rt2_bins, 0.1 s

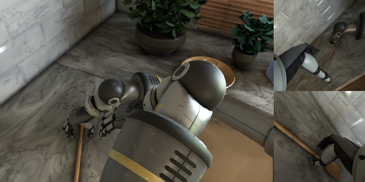R 800 -123 27, 2 1 -100, 88 47 3, 44, tips 13 11 105, 17 67 106, 3 67 105, -11 67 102, -22 68 93. L 586 -28 266, 0 0 -100, -100 0 0, 81, tips 13 10 103, 18 -89 104, 3 -89 105, -11 -90 102, -24 -88 86. Camera 478 251 657, 26 -69 -67, -92 -40 5

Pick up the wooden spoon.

0 128 128 124 128 128 128 141 128 129 128 128 126 128 128 127 128 128 127 128 128 129 128 128 128 128 128 128 128 0 128 128 128 128 128 128 128 128 128 128 128 128 128 128 128
